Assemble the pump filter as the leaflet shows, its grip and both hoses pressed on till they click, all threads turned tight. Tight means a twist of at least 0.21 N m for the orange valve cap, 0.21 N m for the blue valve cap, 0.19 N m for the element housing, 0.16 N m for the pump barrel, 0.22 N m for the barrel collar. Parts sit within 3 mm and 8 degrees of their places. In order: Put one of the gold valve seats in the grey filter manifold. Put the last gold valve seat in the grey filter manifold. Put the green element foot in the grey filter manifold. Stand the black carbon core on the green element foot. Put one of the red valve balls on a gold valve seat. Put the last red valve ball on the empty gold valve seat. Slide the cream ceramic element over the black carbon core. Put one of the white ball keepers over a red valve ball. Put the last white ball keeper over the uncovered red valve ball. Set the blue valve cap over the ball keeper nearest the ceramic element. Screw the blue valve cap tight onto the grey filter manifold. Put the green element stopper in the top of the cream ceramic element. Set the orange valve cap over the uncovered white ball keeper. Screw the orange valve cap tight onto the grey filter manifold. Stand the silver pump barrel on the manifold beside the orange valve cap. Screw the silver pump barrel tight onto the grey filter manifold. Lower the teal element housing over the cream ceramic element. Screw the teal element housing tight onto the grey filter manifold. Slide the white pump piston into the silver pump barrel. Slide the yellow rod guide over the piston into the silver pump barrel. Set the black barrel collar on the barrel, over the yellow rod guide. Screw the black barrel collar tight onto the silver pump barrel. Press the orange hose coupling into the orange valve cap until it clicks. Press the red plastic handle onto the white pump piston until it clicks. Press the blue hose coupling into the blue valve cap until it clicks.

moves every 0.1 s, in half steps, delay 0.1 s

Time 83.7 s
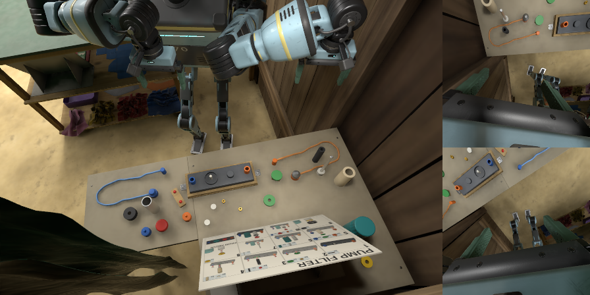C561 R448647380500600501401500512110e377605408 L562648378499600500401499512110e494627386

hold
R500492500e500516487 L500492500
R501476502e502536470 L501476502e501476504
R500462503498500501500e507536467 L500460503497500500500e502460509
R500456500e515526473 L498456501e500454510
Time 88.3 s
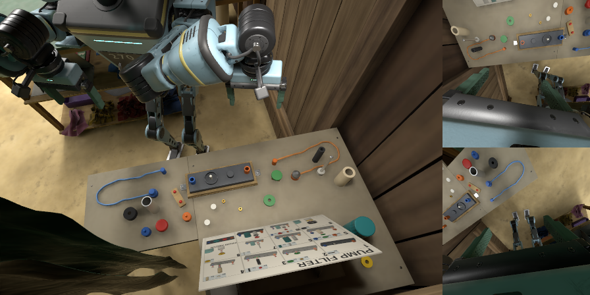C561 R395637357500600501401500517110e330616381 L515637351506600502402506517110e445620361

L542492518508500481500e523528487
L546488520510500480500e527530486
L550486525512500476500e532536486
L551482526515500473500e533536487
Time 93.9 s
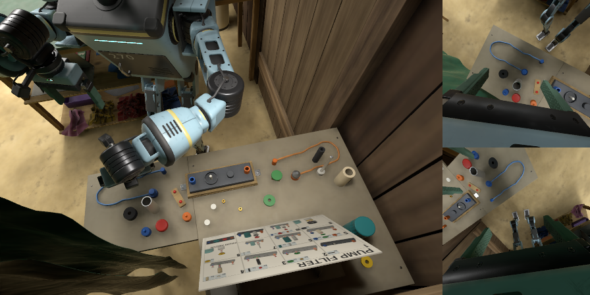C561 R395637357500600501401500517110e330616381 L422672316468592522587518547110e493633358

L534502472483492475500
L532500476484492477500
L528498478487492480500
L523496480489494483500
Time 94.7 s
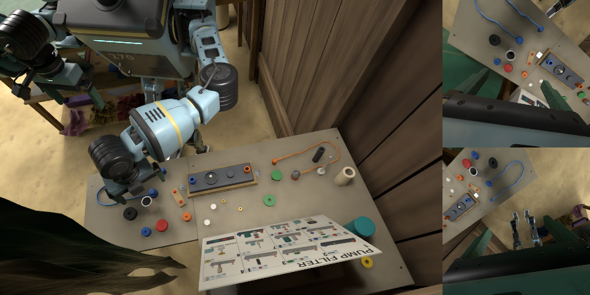C561 R395637357500600501401500517110e330616381 L434672306497600502584501554110e491626358

L505498496e499506498
hold
hold
L503502500500498500492
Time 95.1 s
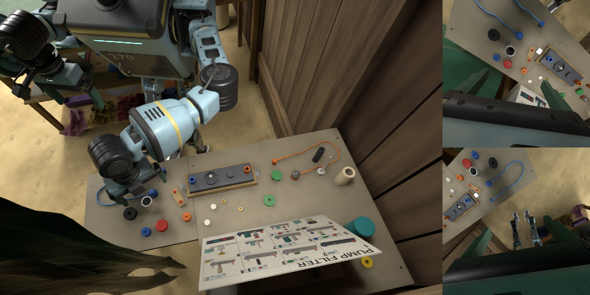C561 R395637357500600501401500517110e330616381 L435672305500600500583500555110e490627358

L520514500500488500500
L541528501500474500487
L567546501500456500500
L587560501498442501484
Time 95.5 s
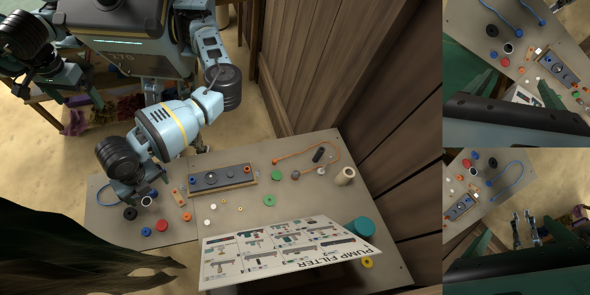C561 R395637357500600501401500517110e330616381 L440675306500600500578500563093e494628359

L600570501498434501500
L602570502500432500481
L602572502500432500500
L602572502500430500489
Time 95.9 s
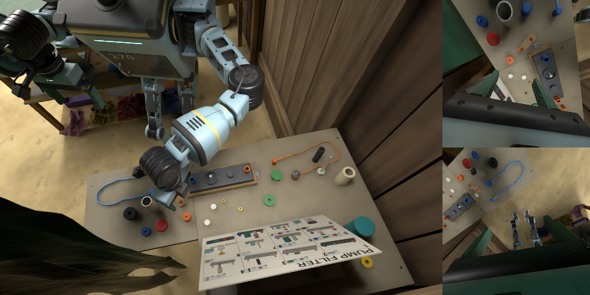C561 R395637357500600501401500517110e330616381 L460689306500600500540500592063e510635364

L605572502500430500500e554524534
L602570502498428501475e548522533
L594568501498418501500e539524531
L587564501498412501500e531524527
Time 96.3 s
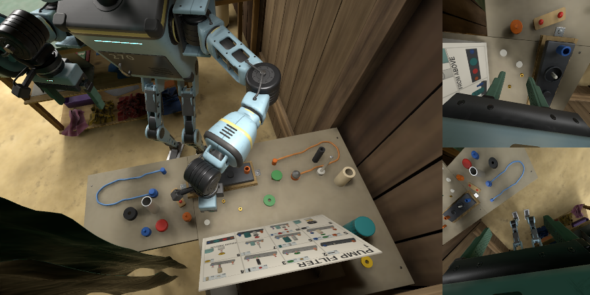C561 R395637357500600501401500517110e330616381 L482705306500600500488500599039e522641372

L580566502500438500500e522522518
L570566502500472500500
L547554502
L524538499
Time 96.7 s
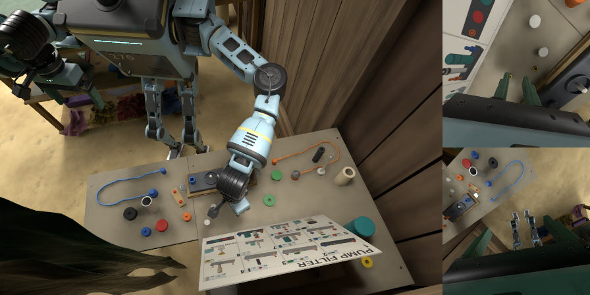C561 R395637357500600501401500517110e330616381 L500719307500600500445500584027e527646376

L509520498
L500506500
L498500501
hold
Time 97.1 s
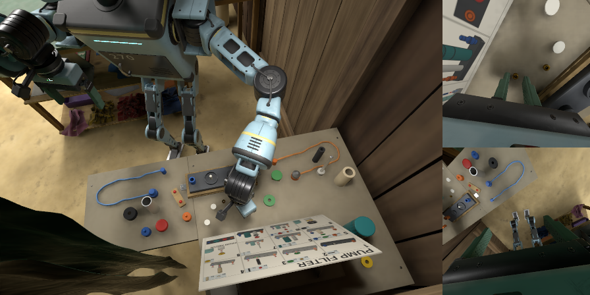C561 R395637357500600501401500517110e330616381 L503724307500600500445500584027e527648376

hold
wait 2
L502508496
L504514495500498500479
hold
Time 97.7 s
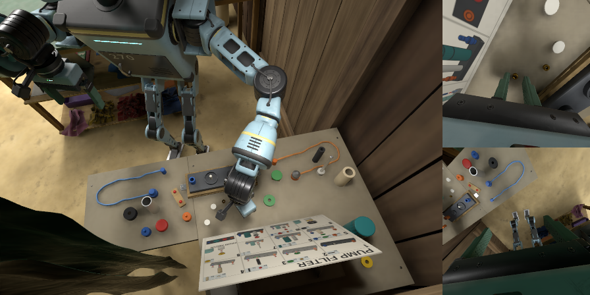C561 R395637357500600501401500517110e330616381 L503725306500600500445500584027e527648376

L499502498500500500500
hold
L500498500
L501484502
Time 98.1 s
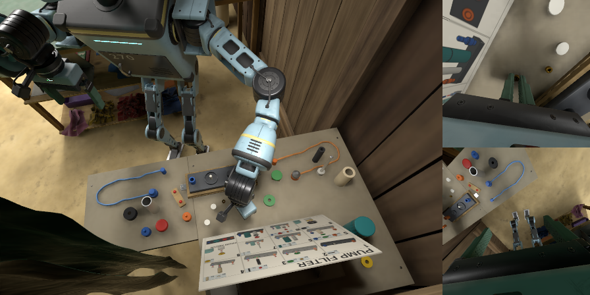C561 R395637357500600501401500517110e330616381 L503726306500600500445500583011e526649376

L502466506
L507454525500510500500
L511454544500526500500
L511462547502556499500
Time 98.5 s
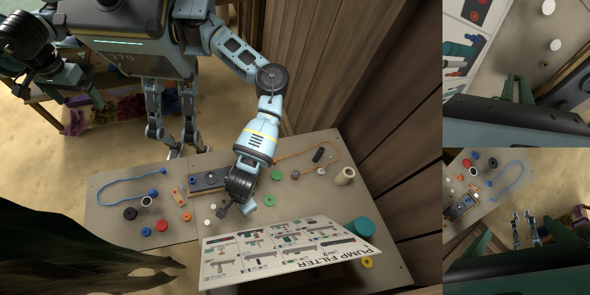C561 R395637357500600501401500517110e330616381 L504720308500600500447500585011e529646378

L509474541503582500500
L510476543503594500500
L511474547503596500500
L513474553502596499500
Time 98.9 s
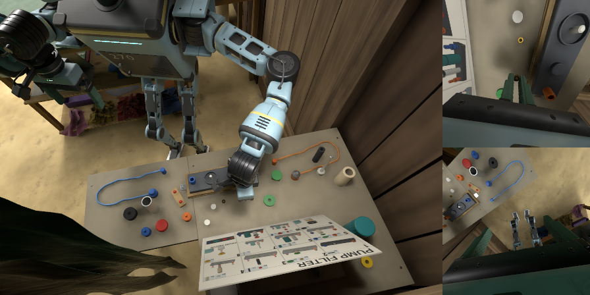C561 R395637357500600501401500517110e330616381 L506713318500600500499500600011e537644387

L513478553500596500500e531486547
L512480549503596500500e526484540
L510484543503592500500
L509490541503578500500
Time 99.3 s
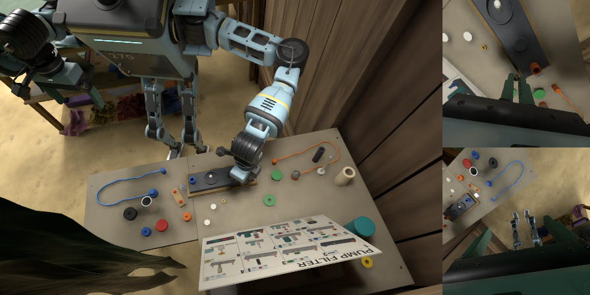C561 R395637357500600501401500517110e330616381 L509708329500600499565500576011e544641396

L511490540500558500500
L510504535500532500500
L505516526
L503514513
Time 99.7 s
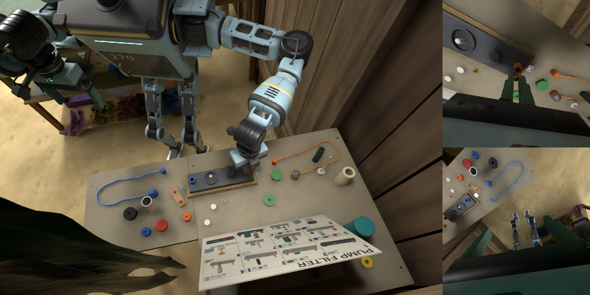C561 R395637357500600501401500517110e330616381 L511706338500600499591500541011e548641404

hold
hold
hold
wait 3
L496506498508500504500
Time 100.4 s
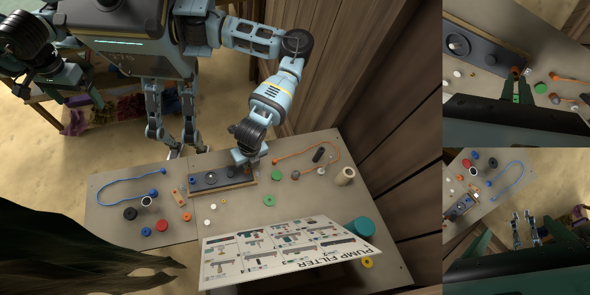C561 R395637357500600501401500517110e330616381 L511708339500600500591500541011e548641405

L493512498515500506500
L496514498515500506500
L499512498512500506500
L500508500
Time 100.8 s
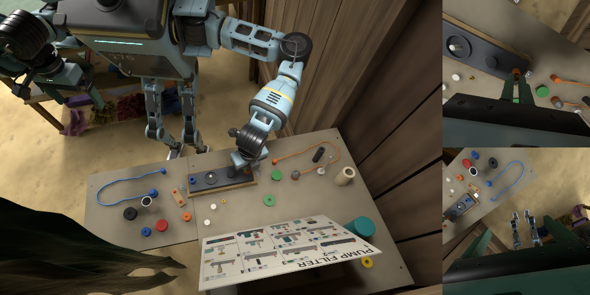C561 R395637357500600501401500517110e330616381 L510710339496600508591500541011e546641402

L501506502503500500500
L502504499
L500504497
L500504497496500498500
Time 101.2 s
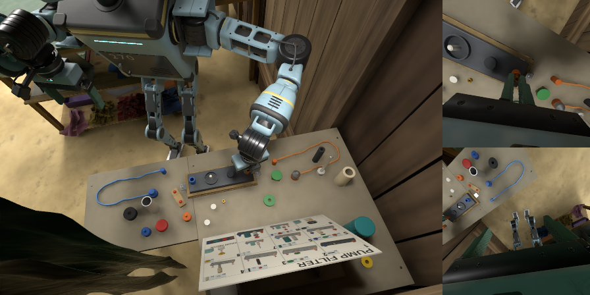C561 R395637357500600501401500517110e330616381 L510711339495599511591500541011e546642400

L500502497492500496500
L500500500486500495500
L498500501482500493500
L498500501486500495500
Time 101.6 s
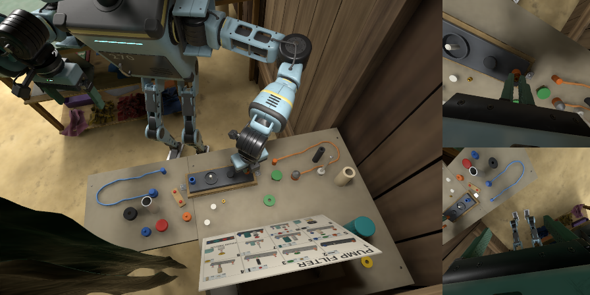C561 R395637357500600501401500517110e330616381 L510712339497600506591500541011e547642402

hold
hold
hold
L500500500500500500511
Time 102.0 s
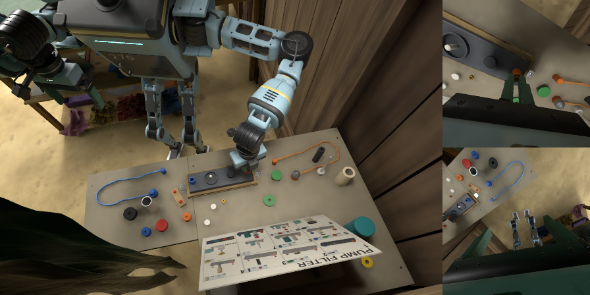C561 R395637357500600501401500517110e330616381 L510712339500600500591500541011e548642404

hold
hold
hold
L499492498
L496478495502498499500
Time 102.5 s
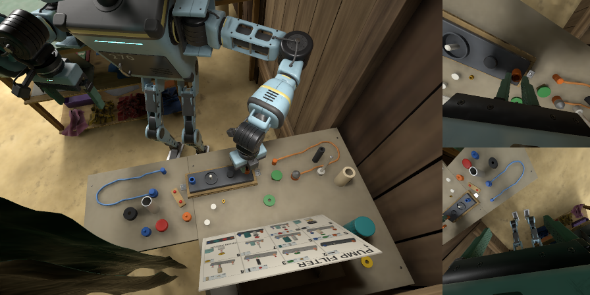C561 R395637357500600501401500517110e330616381 L510712339500600500591500541022e548642404

L485472484502508499500
L467478464500526500500
L453492445500550500505
L442504431500576500500e453498423
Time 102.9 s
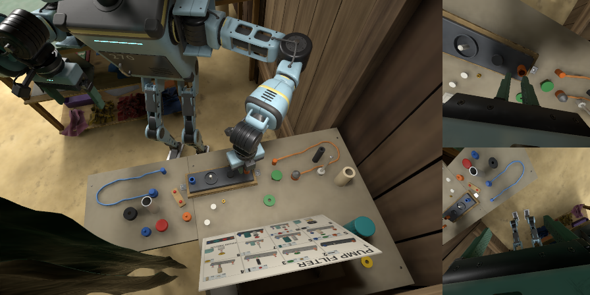C561 R395637357500600501401500517110e330616381 L507707335500600500594500533022e546641400

L438516429502590499500
L441524434500594500500
L451544447500574500500
L463564455500536500500
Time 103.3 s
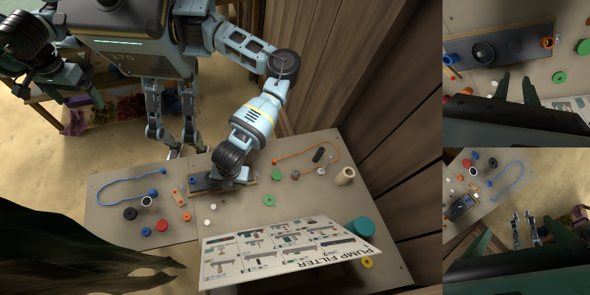C561 R395637357500600501401500517110e330616381 L494710320500600501596500472027e535642384

L475568471
L487554487497500500500
L498532497497500500500
hold
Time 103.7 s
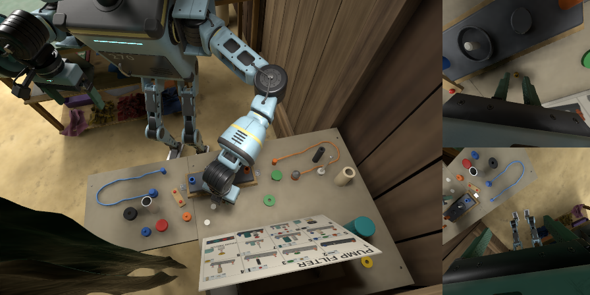C561 R395637357500600501401500517110e330616381 L488723313500600500590500457027e527648376

L500504500
hold
L500500500
hold
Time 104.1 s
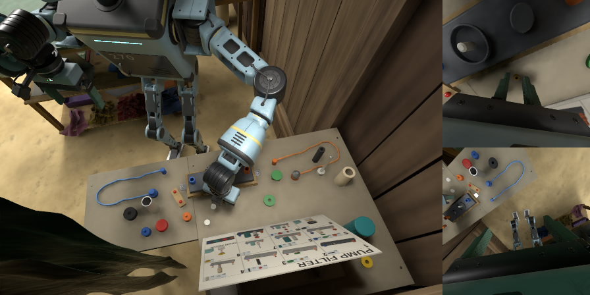C561 R395637357500600501401500517110e330616381 L488725313500600500590500457027e527648376

hold
hold
L500506500
L502512499500500500479
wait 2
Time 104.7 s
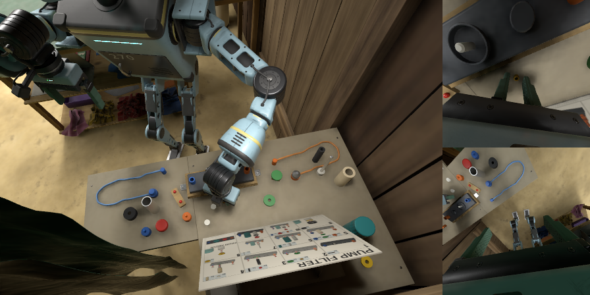C561 R395637357500600501401500517110e330616381 L488726313500600500590500457025e526649376

hold
L500498500
L498482501500498500500
L495462504500496500500
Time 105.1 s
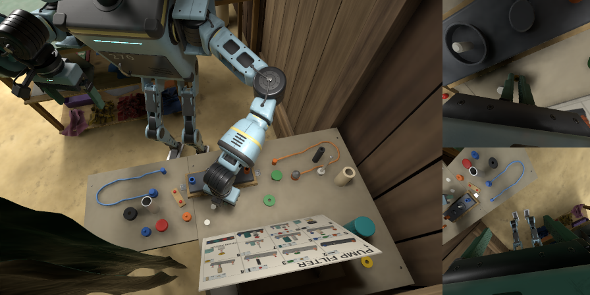C561 R395637357500600501401500517110e330616381 L489726313500600500590500457011e526649376

L479444512500490500500e507472502
L460438523500478500500
L449446529500450500500
L447460533500424500500
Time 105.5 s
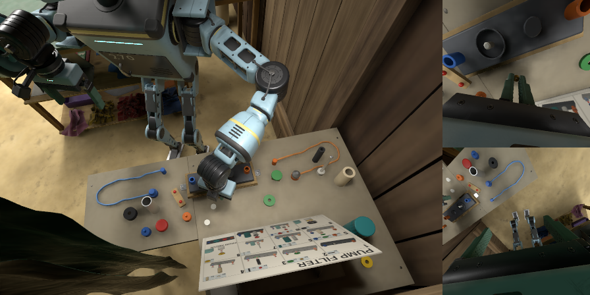C561 R395637357500600501401500517110e330616381 L484715316500600499594500465011e528644377

L441470535501414502500
L437476536500412503500
L438482535498418501500e486490488
L444488533500430500500
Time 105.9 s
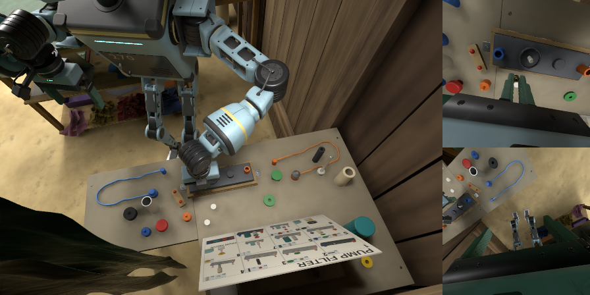C561 R395637357500600501401500517110e330616381 L471708323500600500597500524011e527643376

L455500527501452502500
L469516519501478502500
L482518509500494500500
hold
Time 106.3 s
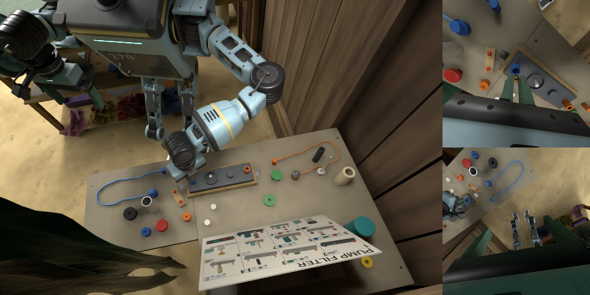C561 R395637357500600501401500517110e330616381 L462708329500600500582500557011e524642373

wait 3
L500500500
hold
hold
L498504501506500505500
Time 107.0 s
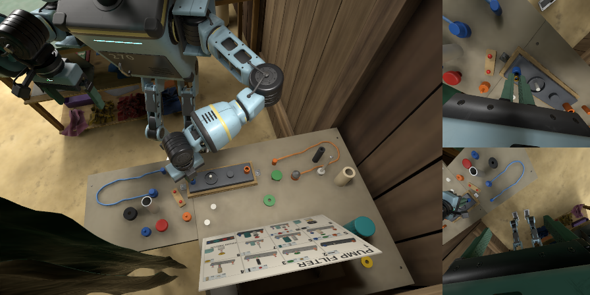C561 R395637357500600501401500517110e330616381 L461709329500600500582500557011e523643373

L500508503513500510500
L501510502515500509500
L500508500511500507500
L500506500506500505500
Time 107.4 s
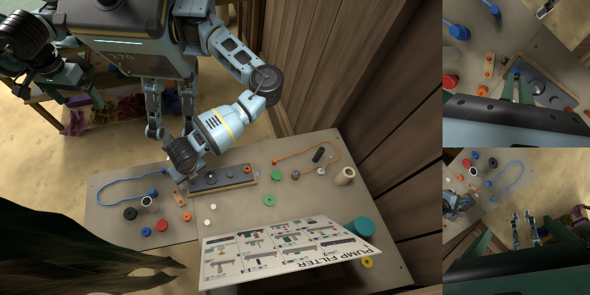C561 R395637357500600501401500517110e330616381 L461711330494600508582500557011e523644373

L500506500
L502504499
hold
L500502497498500497500
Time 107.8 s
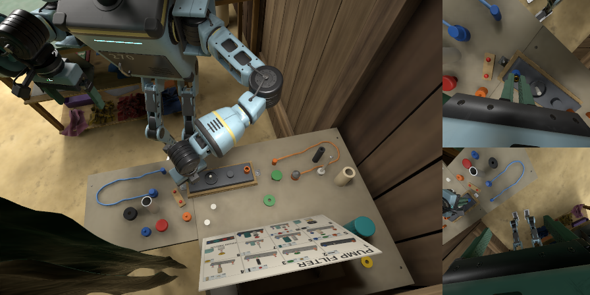C561 R395637357500600501401500517110e330616381 L461712330493599510582500557011e523645373

L500502497494500495500
L500502500487500493500
L498502501484500489500
L498500501488500491500
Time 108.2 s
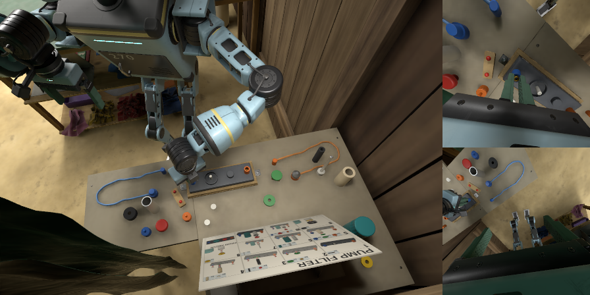C561 R395637357500600501401500517110e330616381 L461712329497600503582501558011e523645373

L498500501
hold
hold
L500500500
L500500500500500500511
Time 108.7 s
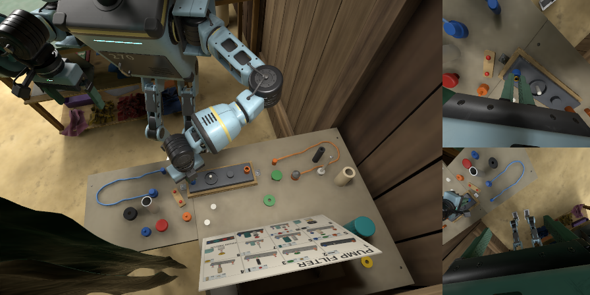C561 R395637357500600501401500517110e330616381 L461712330500600500582500558011e523644373

hold
hold
hold
L502498499
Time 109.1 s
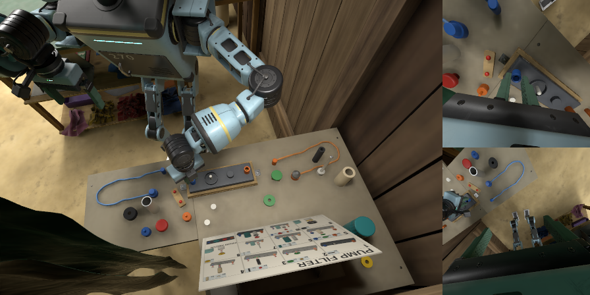C561 R395637357500600501401500517110e330616381 L461712330500600500582500558022e523644373

L504486499
L515474496500498500500
L543476490500492500500
L571486483500482500509e535486529
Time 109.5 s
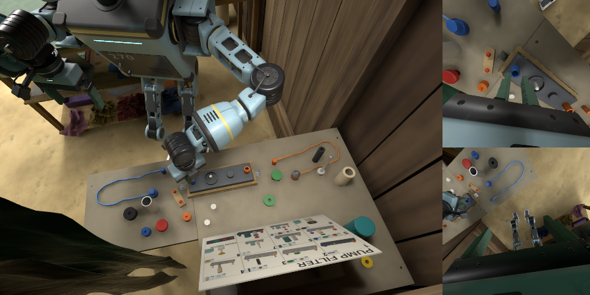C561 R395637357500600501401500517110e330616381 L463709329500600500581500558022e524643373

L578496483500452500500
L575502483500424500514
L583508479500410500500
L597512475500410500500
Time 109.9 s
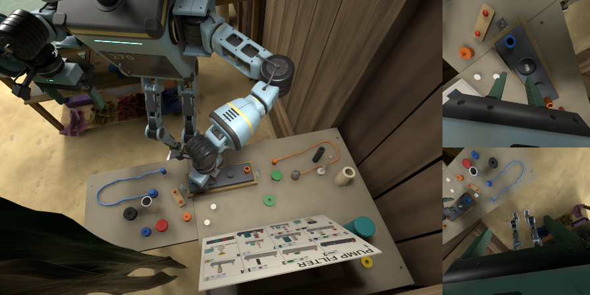C561 R395637357500600501401500517110e330616381 L480708325500600500550500586040e531642380

L609516474498412501500
L613518473498414501509e524498527
L609518474500412500500
L600516476499410498508
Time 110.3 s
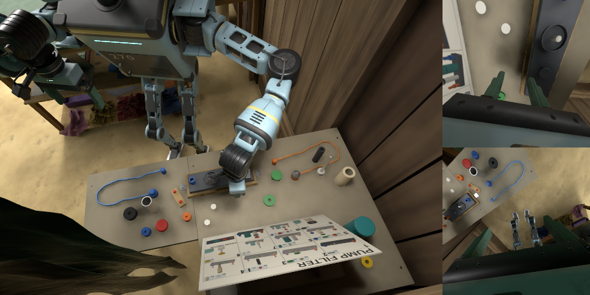C561 R395637357500600501401500517110e330616381 L503711320499600500486500599049e537643386

L584518481499410498500
L572520482499418498500
L569532482500450500500
L568544483
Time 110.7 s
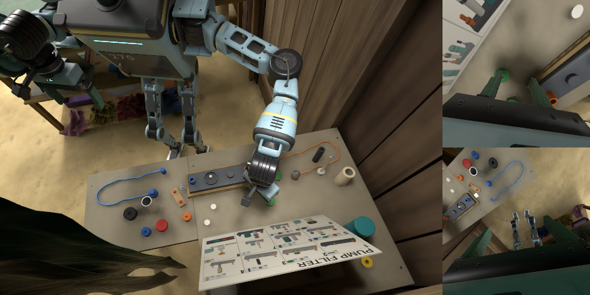C561 R395637357500600501401500517110e330616381 L521716315500600500431500572057e538644388

L545544490
L519536495
L504520499499500498500
hold
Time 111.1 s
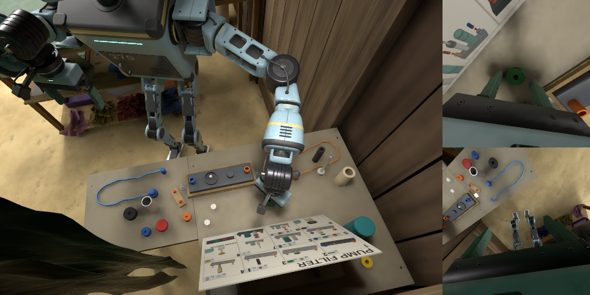C561 R395637357500600501401500517110e330616381 L529724313500600500429499570057e537648387

hold
hold
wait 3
L502506499
L502512499500500500475
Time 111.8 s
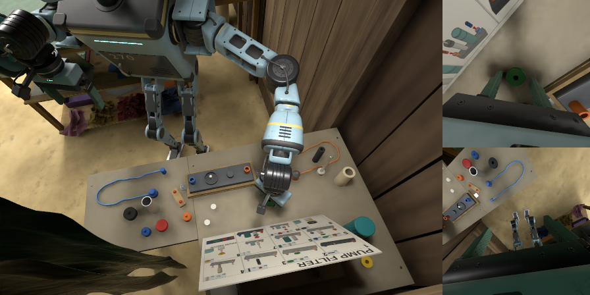C561 R395637357500600501401500517110e330616381 L529725313500600500428500570057e537648387

hold
hold
hold
L501498502
L498484501
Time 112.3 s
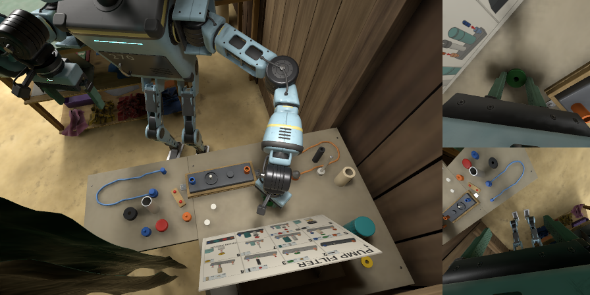C561 R395637357500600501401500517110e330616381 L529726313500600500428500570041e536648386

L490466503
L463456514500506500500
L438456525500520500500e513476513
L437468523500552500500
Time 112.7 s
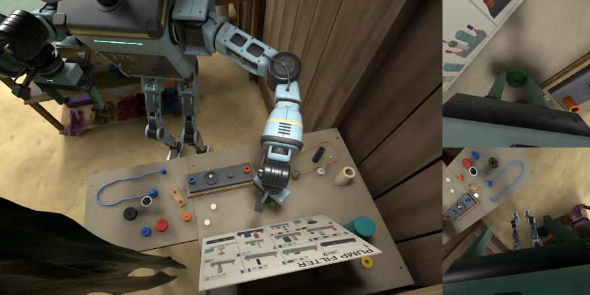C561 R395637357500600501401500517110e330616381 L526720315500600500430500571041e538646388

L446478519503584500500
L447484520503598500500
L439480522501600502500
L430478527501600502500
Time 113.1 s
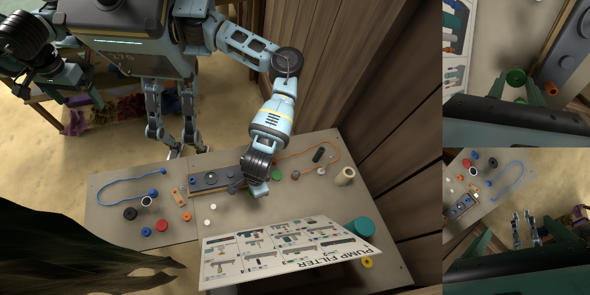C561 R395637357500600501401500517110e330616381 L513714319500600500476500597041e539643390

L422478530502600499500e496490495
L424480529502600499500e494490492
L431482525503598500500e490494487
L442488522503600500500e490498487
